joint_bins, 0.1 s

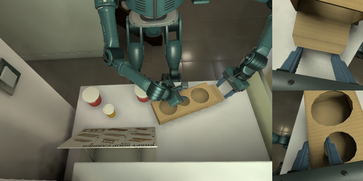R joints 51 -3 -45 65 -107 90 -63, 461 115 64, -30 59 -75, 92 38 -7, 30. L joints 68 75 -89 104 -85 55 -46, 426 317 20, 14 -35 -93, -94 -34 -1, 59. Torso joints 286. Base. Camera 835 -27 802, -48 -9 -88, -2 100 -9

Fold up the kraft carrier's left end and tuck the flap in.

127 128 127 126 128 126 125 57 126 128 130 126 135 126 109 136 128 128 128 128
